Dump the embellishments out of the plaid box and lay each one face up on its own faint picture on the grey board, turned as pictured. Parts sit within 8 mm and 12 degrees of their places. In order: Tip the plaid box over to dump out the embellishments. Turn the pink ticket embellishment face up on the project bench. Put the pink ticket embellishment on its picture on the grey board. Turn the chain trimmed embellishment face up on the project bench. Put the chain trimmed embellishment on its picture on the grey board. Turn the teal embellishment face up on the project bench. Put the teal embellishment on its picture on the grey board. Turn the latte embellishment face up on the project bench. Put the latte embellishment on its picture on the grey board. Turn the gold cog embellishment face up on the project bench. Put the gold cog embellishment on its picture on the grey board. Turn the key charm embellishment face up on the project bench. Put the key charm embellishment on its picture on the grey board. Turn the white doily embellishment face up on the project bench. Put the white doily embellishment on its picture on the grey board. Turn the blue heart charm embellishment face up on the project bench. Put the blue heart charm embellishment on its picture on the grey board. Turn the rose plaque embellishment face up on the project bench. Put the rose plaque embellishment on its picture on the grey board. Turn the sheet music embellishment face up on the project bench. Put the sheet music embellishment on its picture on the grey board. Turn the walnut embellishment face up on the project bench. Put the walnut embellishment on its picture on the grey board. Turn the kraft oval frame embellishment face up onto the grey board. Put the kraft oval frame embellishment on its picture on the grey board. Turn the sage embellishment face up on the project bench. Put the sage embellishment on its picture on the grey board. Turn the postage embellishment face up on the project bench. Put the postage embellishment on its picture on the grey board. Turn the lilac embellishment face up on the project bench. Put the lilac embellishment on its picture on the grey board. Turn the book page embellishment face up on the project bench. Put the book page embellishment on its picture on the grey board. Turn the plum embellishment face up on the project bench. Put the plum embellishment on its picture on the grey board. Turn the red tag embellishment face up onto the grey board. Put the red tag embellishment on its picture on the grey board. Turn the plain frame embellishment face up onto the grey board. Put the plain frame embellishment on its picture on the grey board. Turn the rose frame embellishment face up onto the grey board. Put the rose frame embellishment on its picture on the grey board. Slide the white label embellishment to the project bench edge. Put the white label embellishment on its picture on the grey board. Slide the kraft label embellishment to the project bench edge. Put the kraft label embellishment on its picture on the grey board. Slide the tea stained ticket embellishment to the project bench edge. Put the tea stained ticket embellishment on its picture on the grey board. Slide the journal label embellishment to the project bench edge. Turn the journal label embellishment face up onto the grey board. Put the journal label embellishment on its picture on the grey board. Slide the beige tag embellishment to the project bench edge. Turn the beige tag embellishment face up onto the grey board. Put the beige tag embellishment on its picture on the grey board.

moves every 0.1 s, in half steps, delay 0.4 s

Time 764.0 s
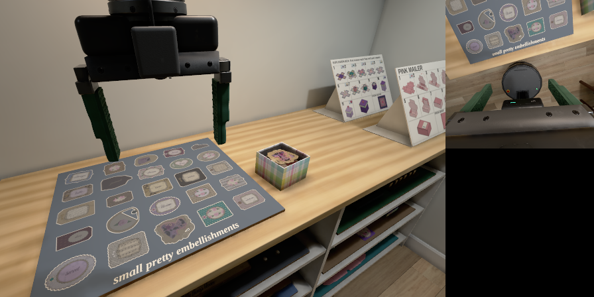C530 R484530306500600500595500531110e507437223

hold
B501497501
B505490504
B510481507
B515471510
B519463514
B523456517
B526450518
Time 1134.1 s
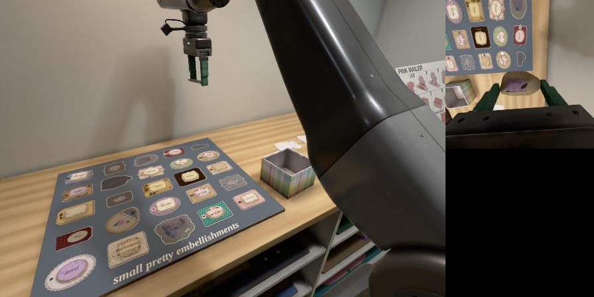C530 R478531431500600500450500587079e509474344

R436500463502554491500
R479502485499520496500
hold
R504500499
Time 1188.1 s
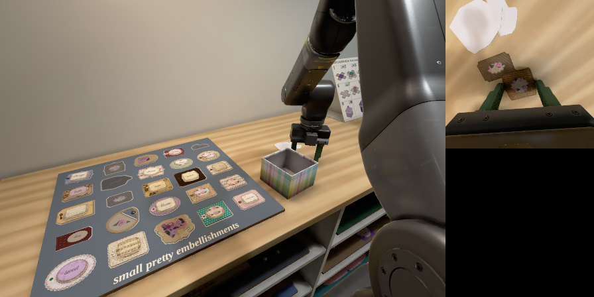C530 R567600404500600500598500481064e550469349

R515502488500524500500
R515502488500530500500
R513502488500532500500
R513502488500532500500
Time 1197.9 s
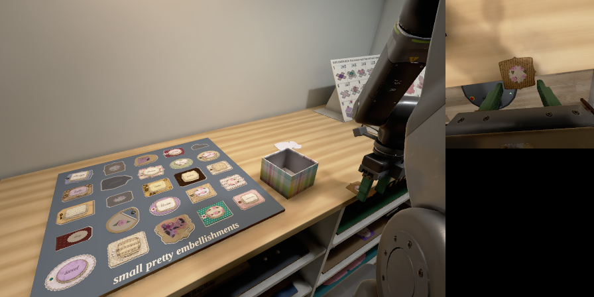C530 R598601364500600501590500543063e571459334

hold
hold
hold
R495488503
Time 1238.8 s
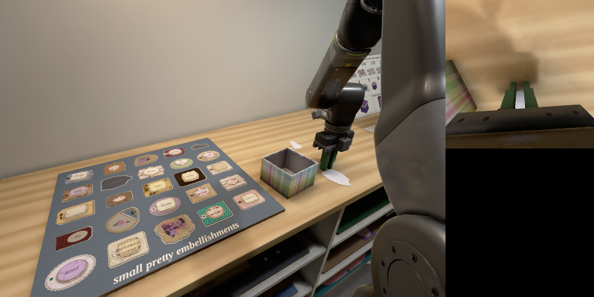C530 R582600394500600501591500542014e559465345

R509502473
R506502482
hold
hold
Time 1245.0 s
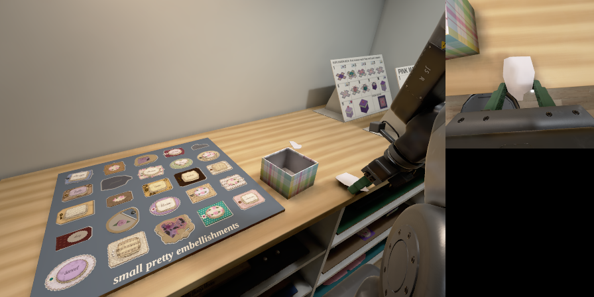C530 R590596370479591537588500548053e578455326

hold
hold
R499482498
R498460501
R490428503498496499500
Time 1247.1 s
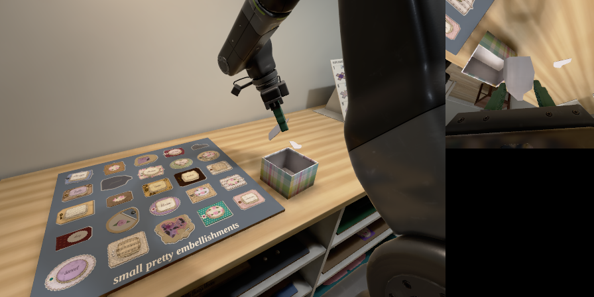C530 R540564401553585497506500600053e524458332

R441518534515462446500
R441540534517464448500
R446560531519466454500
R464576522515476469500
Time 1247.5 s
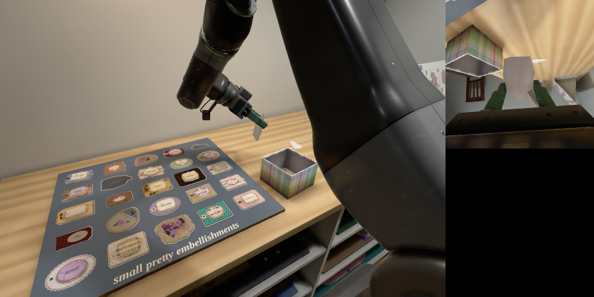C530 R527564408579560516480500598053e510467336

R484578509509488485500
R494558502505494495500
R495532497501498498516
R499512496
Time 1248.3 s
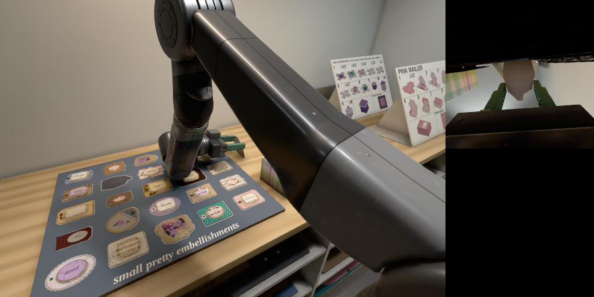C530 R512586416586518547452500588053e489498348

R501486498486500524497
R499488496479500537496
R492498494475500546500
R490508492472500551497
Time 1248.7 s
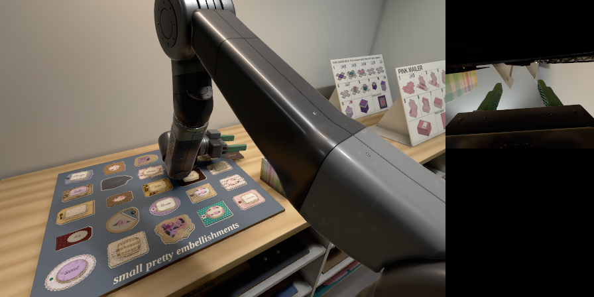C530 R512586416585524546452500588069e489495347

R488514493473500553500
R488516493473500553500
R490516492472500551500
R490516492470500551500
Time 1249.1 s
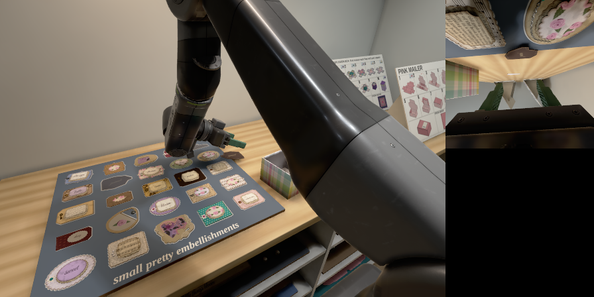C530 R511585415575553541452500588061e495484343

R490516492470502551500
R490516492473502553500
R490516492474500550500
R492514492476500544500
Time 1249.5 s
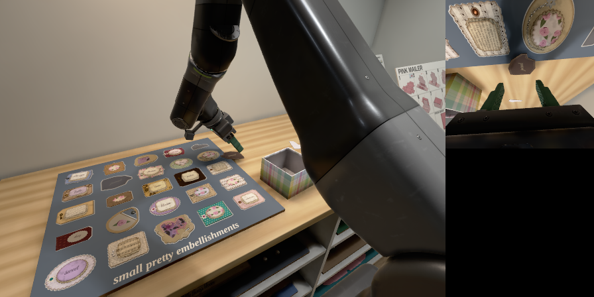C530 R508589413547585525452501588061e504474340

R494510493482500532500
R497504495490500517500
hold
hold
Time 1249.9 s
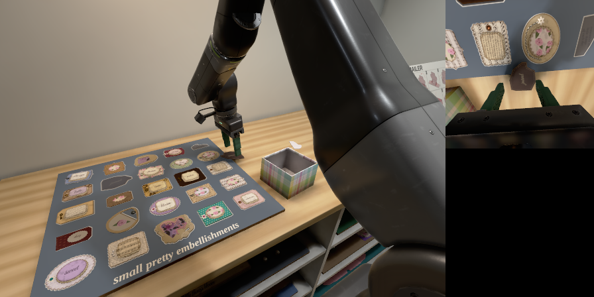C530 R506593412508600504452500588061e515471344

hold
hold
hold
hold
R501498498
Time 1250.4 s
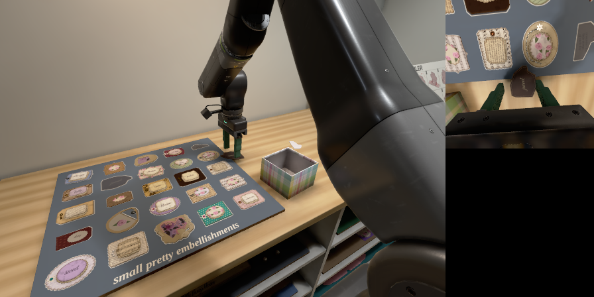C530 R506594412500600500452501588061e517472345

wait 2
R503504505495500512507
R505512511491500519500
R506518513491500519500
R502522508491500515500
R501516504496500509500
R500510500
R499504496500500500500
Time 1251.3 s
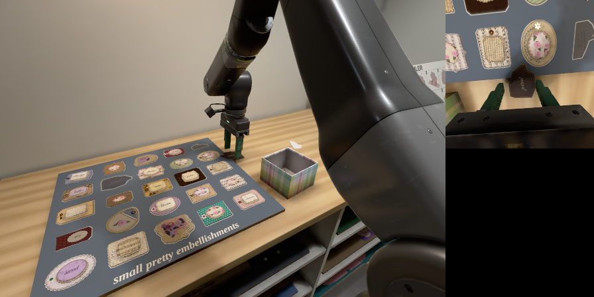C530 R506596414491599495452500588068e521475349

hold
R499498498
R501498498500500500497
R501498498500500500496
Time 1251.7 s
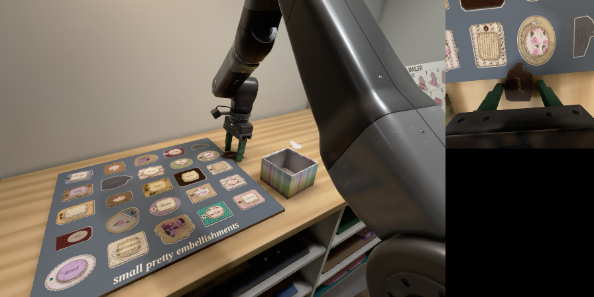C530 R506599415485599492452500588068e522477352

hold
hold
R499498498500500500497
hold
R499498498500500500497
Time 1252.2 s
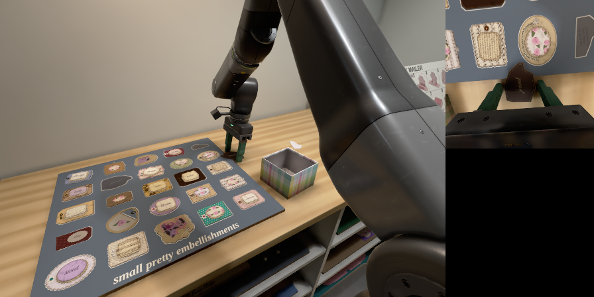C530 R506599414486599492452500588064e522477352

hold
hold
R500488500
R500478500
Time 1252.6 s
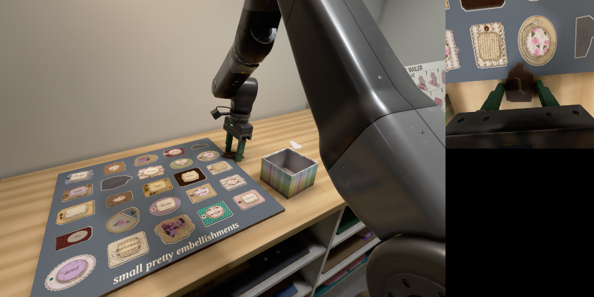C530 R506599414486599492452501588060e522477352

R501472498
R501474498
R499486498
hold
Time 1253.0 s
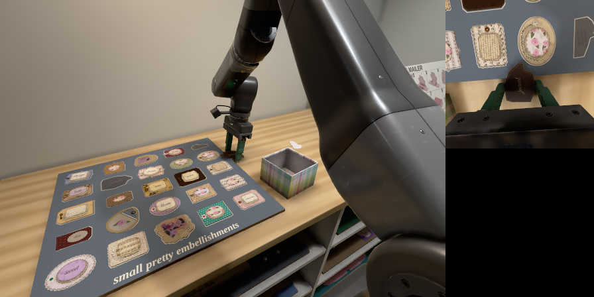C530 R506597415486599492452501588060e522476351

R499498498
hold
R499496498
R490488494500510500500
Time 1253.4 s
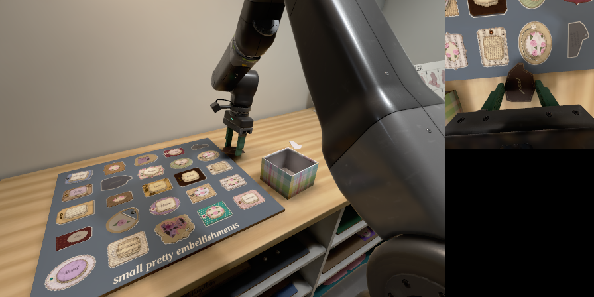C530 R506594415486599492452501588060e522474350

R477480490502524499500
R453478477501548498500
R429482465501572496500
R411486462501586496500
R406492459499594496500
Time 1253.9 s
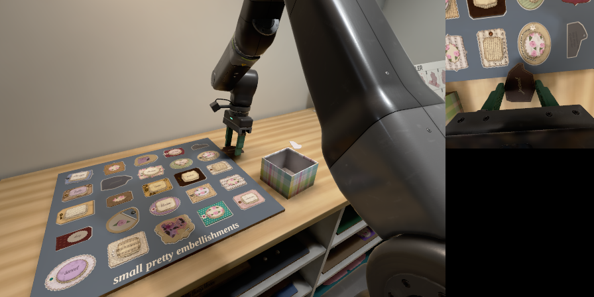C530 R506593414485599492455501589060e522474349

R404494457499598496500
R404496457497598495500
R404498457497598497500
R404500457497598497500
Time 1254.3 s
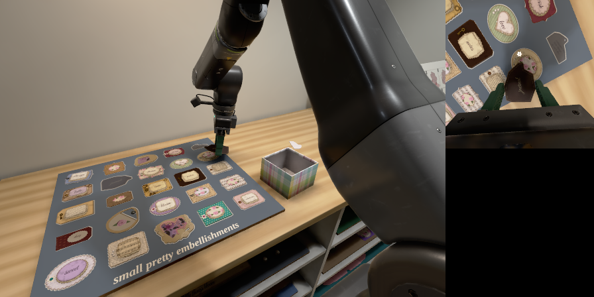C530 R488589407487599501512500599060e512468338

R404498457495600497500
R404498459494600500500
R406498459494598502500
R406498459496598501500
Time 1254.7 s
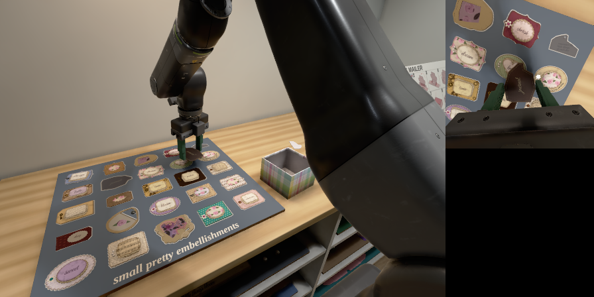C530 R467588398494600507577500564060e499469330

R406498457496598501500
R406502457495598503500
R409510460495596505500
R418520464497588505500
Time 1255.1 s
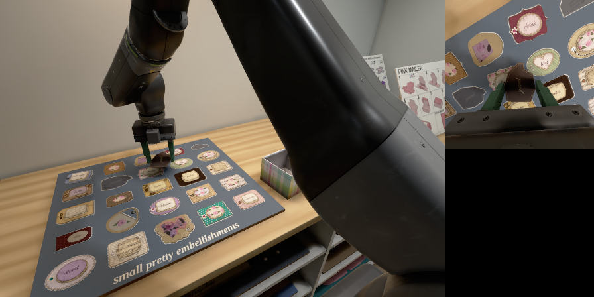C530 R448588390500600505600500503060e490473326

R446532475497558503500
R474538488499530502500
R493528496
R499514498501502502507
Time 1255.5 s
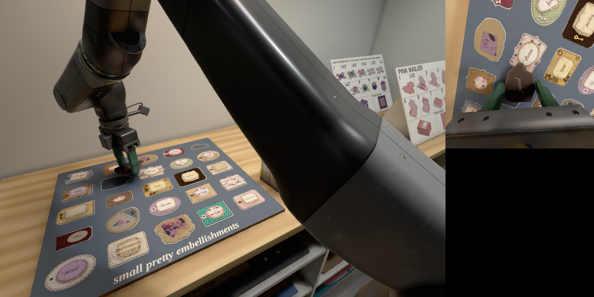C530 R426589380501600502576500435060e479480322

hold
R502500499500500500500
hold
hold
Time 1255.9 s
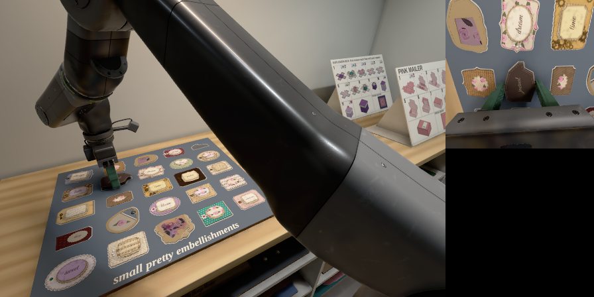C530 R418597377500600500553500415060e473487322

hold
hold
R504496501
hold
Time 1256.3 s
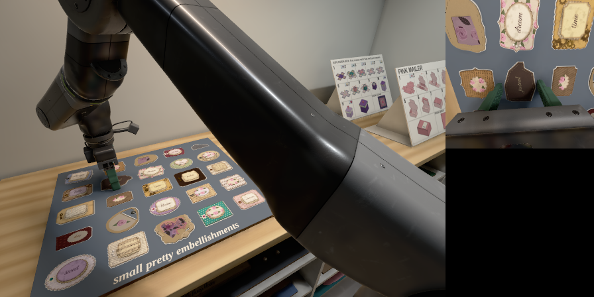C530 R418598377500600500553500415067e472488322

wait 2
R511482503500498500500
R525468510500494500461
R559464526500486500500
R591470540500476500500
R612476547500472500500
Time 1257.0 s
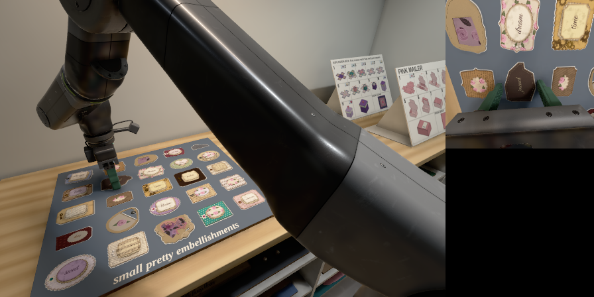C530 R418597377500600500553500415067e473487322

R619486549500470500500
R620494553500468500500
R622498552500468500500
R622498552500468500500
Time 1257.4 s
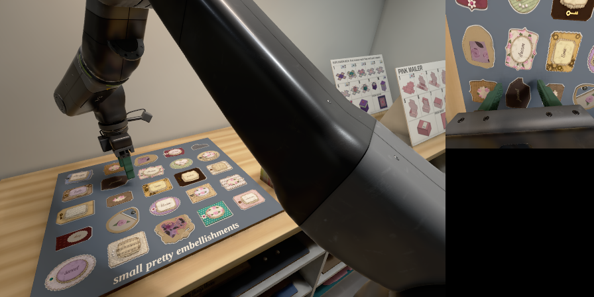C530 R430591383500600501562500422067e480480324

R622498552499468498500
R621500550499468498500
R619500551502468499500
R620498553502468499500
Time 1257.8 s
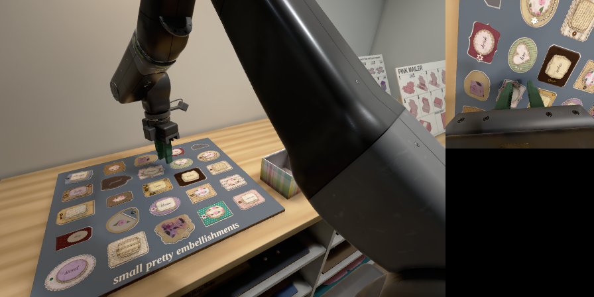C530 R460589396499600500581501441028e497472333

R620500553499468498500
R619500551499468498500
R619500551500468500500
R619498551502468499500
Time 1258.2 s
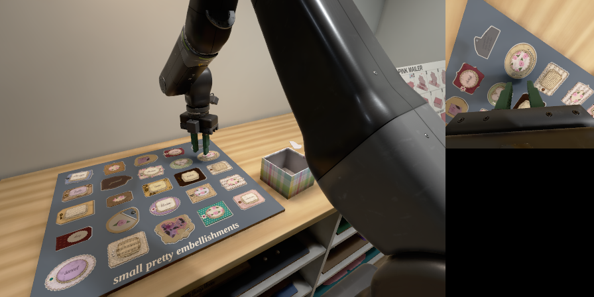C530 R483589406499600500592501460028e507471339

R620500553502468499500
R619500551500468500500
R619500551499468498500
R619502551501468498500
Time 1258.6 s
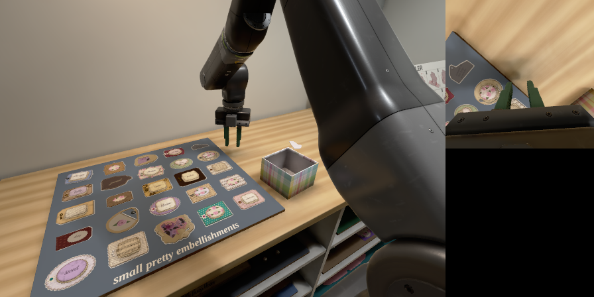C530 R510590418499600500599501484028e520472347

R617506550502468499500
R612512547500470500500
R601518544502472499500
R568522529502480499500
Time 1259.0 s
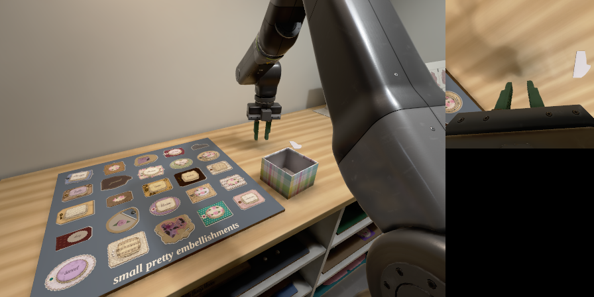C530 R540590432500600500599500512028e538479357

R537522513499490498500
R514512505501496498500
hold
R497498497
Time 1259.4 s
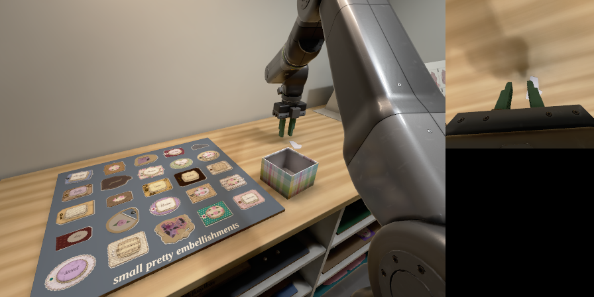C530 R561593442499600500595501531028e547486363

R497498497500500500500
R499500498
R499510498
R499520498
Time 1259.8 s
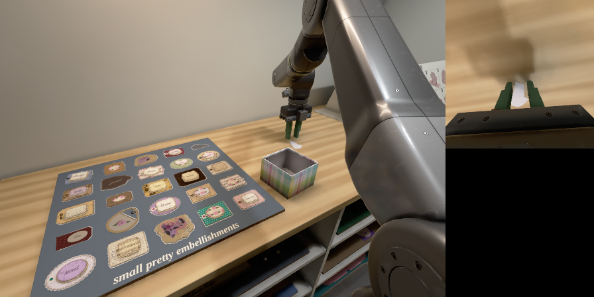C530 R566596444500600500593500536028e550490365

R499518498
R499510498
R499504496
hold
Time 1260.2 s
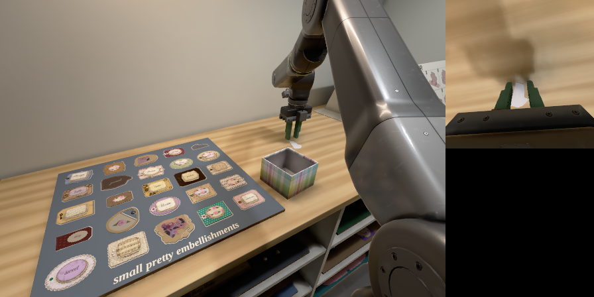C530 R566597444500600500593500536028e550490366

hold
R500502492
R503502487
R506502482
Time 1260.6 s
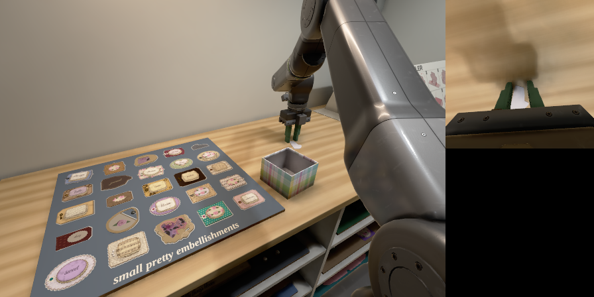C530 R566600444500600500593500536028e550492367

R507502480
R506502478
R508502477
R509502473
R511502470
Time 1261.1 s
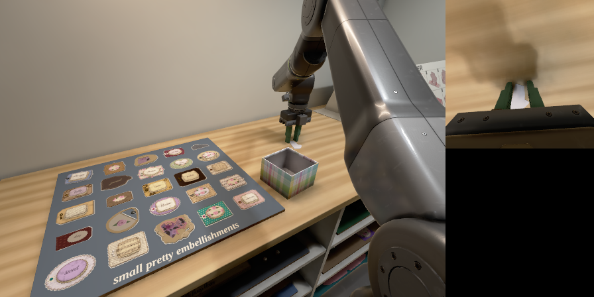C530 R567600442500600501593500536028e550490366

R510502468
R512502466
R511502464
R512502466
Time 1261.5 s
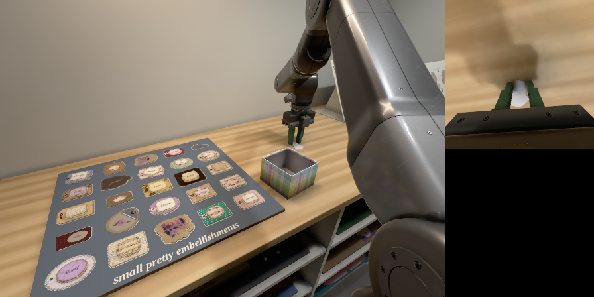C530 R569600437500600500593500536028e551487364

R510502468
R510502466
R512502466
R514502465
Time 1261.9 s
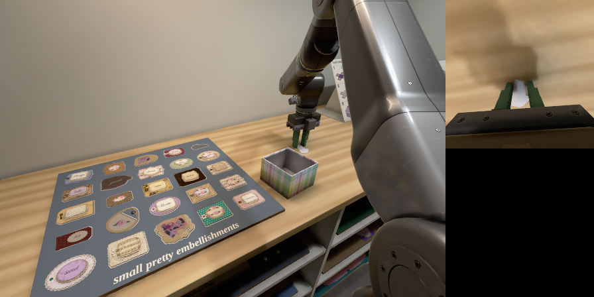C530 R571600432500600500593500536028e553483361

R512502466500498500500
R512502466
R510502466500496500500
R510502466498494501500
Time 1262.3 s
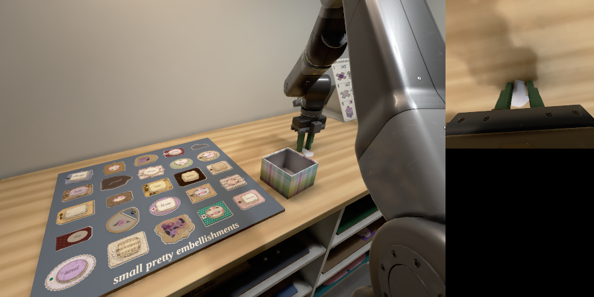C530 R574600424500600500593500536028e554479358

R510502466498490501500
R512502468500486500500
R514502465500482500500
R512502466500480500500
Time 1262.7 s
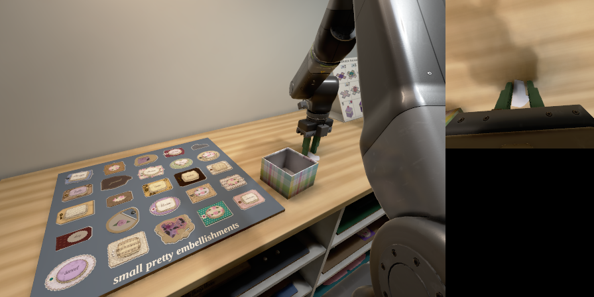C530 R576600417500600501592500539028e556475355

R513502470500478500500
R513502470500478500500
R515502469500480500500
R517502471500480500500
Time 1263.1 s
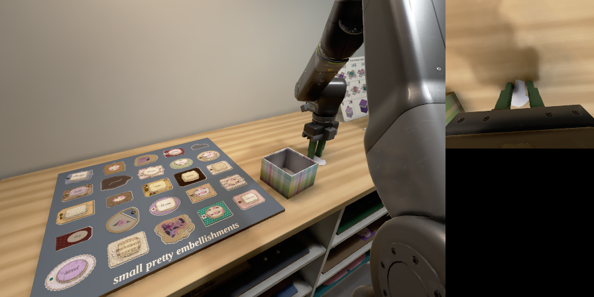C530 R579600411500600501587500549028e557472352

R519502470498478501500
R519502472498478501500
R518502474500480500500
R519502476500480500500
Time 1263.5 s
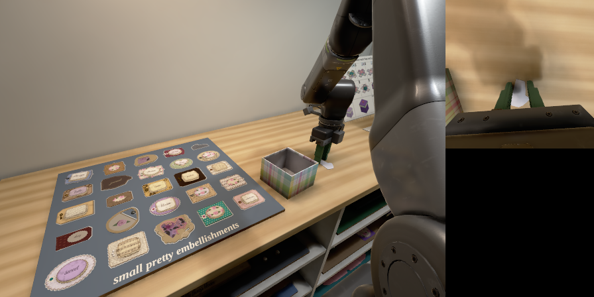C530 R581600406499600501579500561028e559470350

R520502476500480500500
R521502478500480500500
R521502478500482500500
R522502480500484500500
